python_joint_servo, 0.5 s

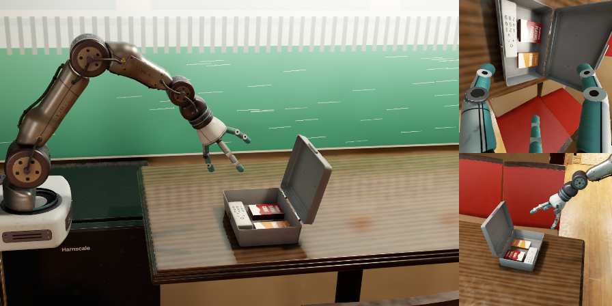R joints -3 25 97 22 28, 559 28 1233, 59 3 -80, 73 -43 53, 119, tips 0 -68 123, 60 35 123, -60 34 124. Torso joints 802. Camera 253 -1485 1830, 18 92 -35, 98 -18 3
arm.servo_j([-0.053, 0.435, 1.693, 0.377, 0.487])
arm.gripper.move(0.119)
arm.move_thumb(0.000, -0.068, 0.123)
arm.move_index(0.060, 0.035, 0.123)
arm.move_middle(-0.060, 0.034, 0.124)
torso.move(0.802)

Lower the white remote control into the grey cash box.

arm.servo_j([-0.053, 0.280, 1.970, 0.098, 0.486])
arm.move_index(0.060, 0.034, 0.123)
arm.move_middle(-0.060, 0.035, 0.124)
